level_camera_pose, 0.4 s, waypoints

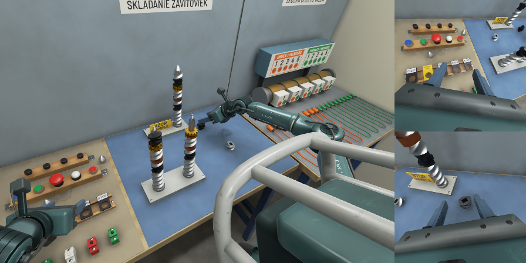R 77 573 780, -62 65 43, 57 0 82, 62. L -294 507 284, -9 66 75, 99 -1 12, 62. Base. Camera 651, 5 64 76, 100 -7 0
R519643445438565543557500582062 L426627321491566575599499512062 B500500500

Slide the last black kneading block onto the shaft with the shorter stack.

R521647448437565542555500584062
